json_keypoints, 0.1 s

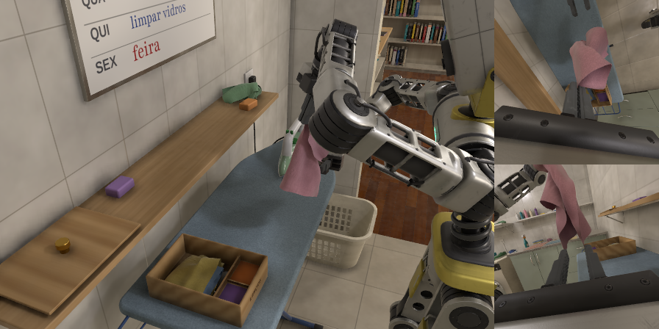R 399 -96 1044, 12 97 20, 99 -12 -1, 28. L 412 34 1254, 32 -1 -95, -71 66 -24, 2. Base. Camera 236 941 1653, 30 -81 -50, -94 -33 -2
{"right": {"points": [383.7, -212.4, 1020.2, 374.6, -92.7, 1044.2, 422.4, -98.7, 1043.8]}, "left": {"points": [374.0, 35.1, 1368.1, 404.4, 41.2, 1251.7, 419.9, 26.9, 1257.0]}, "base": [0.0, 0.0, 0.000]}

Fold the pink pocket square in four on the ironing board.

{"right": {"points": [393.9, -193.1, 1001.5, 379.8, -76.3, 1035.3, 427.9, -80.4, 1035.0]}, "left": {"points": [371.9, 37.9, 1370.3, 403.2, 41.3, 1254.1, 416.5, 27.1, 1259.0]}}
